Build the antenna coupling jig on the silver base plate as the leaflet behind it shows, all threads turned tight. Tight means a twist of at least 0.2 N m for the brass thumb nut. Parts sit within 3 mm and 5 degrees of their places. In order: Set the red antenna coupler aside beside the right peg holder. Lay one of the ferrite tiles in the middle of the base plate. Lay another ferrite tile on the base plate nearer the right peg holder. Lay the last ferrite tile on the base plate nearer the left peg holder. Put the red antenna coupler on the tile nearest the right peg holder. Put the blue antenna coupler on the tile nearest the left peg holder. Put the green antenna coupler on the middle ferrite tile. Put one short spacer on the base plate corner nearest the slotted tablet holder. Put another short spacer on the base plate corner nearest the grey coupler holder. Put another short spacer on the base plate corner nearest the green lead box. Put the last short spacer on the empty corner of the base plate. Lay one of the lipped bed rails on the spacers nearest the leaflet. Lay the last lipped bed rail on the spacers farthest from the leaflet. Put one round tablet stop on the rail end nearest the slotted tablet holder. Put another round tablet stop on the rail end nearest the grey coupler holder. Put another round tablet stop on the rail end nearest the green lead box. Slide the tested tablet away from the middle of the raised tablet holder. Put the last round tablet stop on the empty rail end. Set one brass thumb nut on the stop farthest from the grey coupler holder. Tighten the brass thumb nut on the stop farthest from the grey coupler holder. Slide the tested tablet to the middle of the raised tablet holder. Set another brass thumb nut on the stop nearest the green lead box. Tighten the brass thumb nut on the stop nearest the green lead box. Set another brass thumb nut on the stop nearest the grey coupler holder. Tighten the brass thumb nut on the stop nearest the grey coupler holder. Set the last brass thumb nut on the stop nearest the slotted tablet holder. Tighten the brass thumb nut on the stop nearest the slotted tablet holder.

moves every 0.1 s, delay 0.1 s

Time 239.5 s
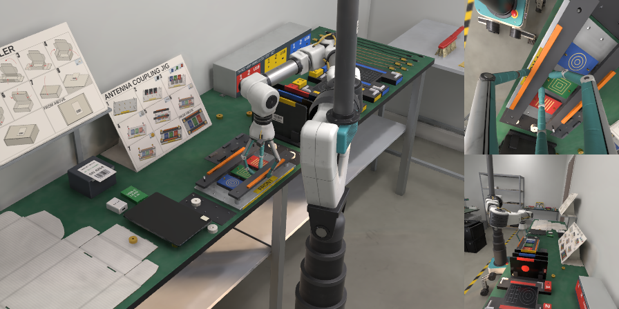C534 R523833723497600502421496561042t500465699i520513698m479512698e587746781

R499502499
R500503500i501490499m505490497
R501503499
R501503496
R501503494t499519496i500489499m505489498
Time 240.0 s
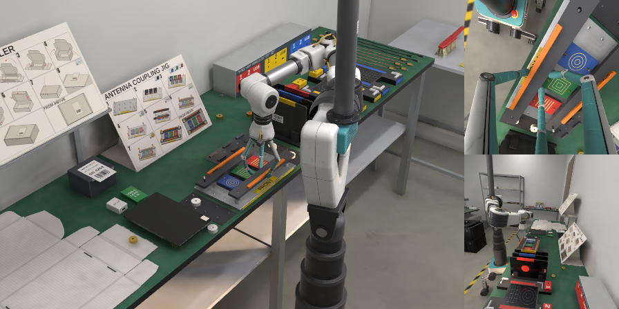C534 R523833723497600502421496561042t500465699i520513698m479512698e588746781

R501503495t499520496i500488499m506488498
R500499499
Rt499519496m507487497
hold
hold
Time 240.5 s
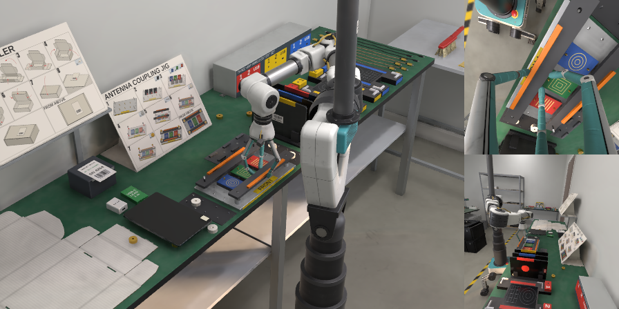C534 R523833723497600502421496561042t500465699i520513698m479512698e588746781

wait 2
Rt499518496m505488497
R499501500i500489499m505489498
R499502500
R500502498
R500503496t499517497i501490499m504490498
R500503494
Rm503490498
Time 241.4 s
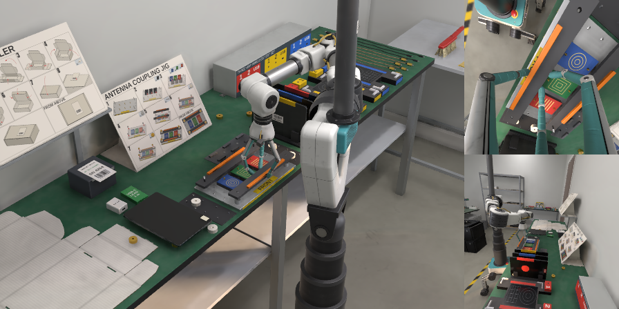C534 R523833723497600502421496561042t500465699i520513698m479512698e588746781

R500503496i501490499m504490498
R500498499
hold
R500499499
hold
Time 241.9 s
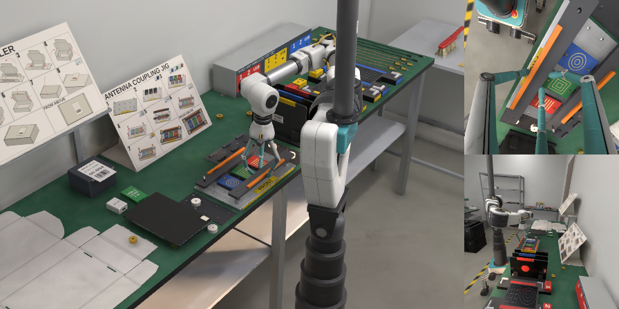C534 R523832723497600502421496561042t500465699i520513698m479512698e588746781

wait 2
R501501498
R502502498
R502503498
R499503497
R497503497
R496503497
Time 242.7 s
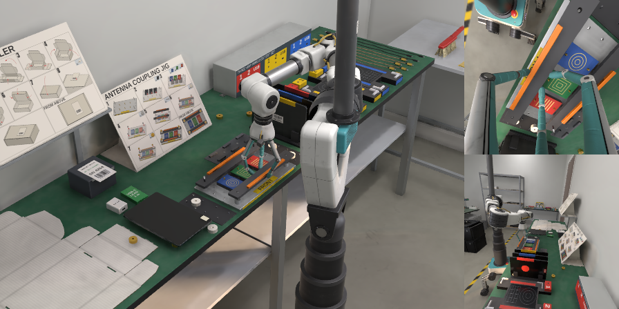C534 R523833723497600502421496561042t500465699i520513698m479513698e588747781

R500499499
hold
hold
hold
hold
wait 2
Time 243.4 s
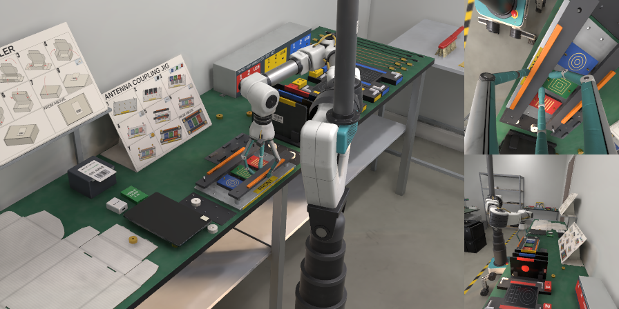C534 R523833723497600502421496561042t500465699i520513698m479512698e588747781

R500501499
R499503500
R499504500
R500504497
R500504495
R500504494
R500499499
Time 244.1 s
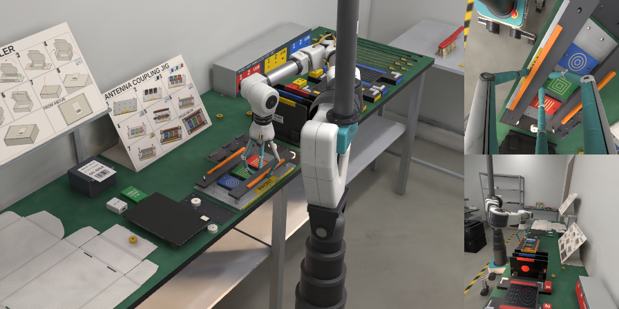C534 R523833723497600502421496561042t500465699i519513698m479513698e588747781

hold
hold
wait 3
R500499499
R501498499501500501500
R501497498501500502500
